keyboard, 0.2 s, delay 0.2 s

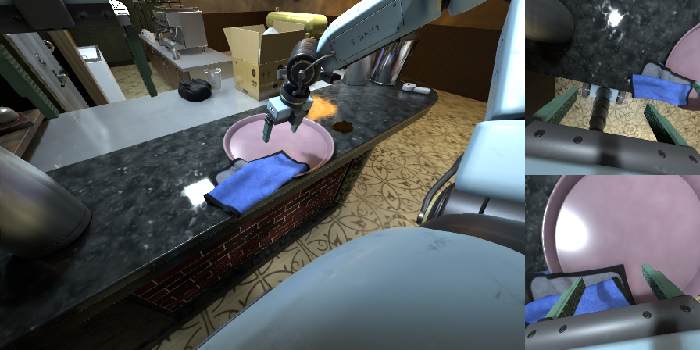R 55 298 479, -16 95 27, 85 -1 52, 94. L -221 99 253, 0 100 0, 82 0 57, 110. Camera 1397, 0 71 70, 100 0 0

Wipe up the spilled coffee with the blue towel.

R> f28 q1 x34
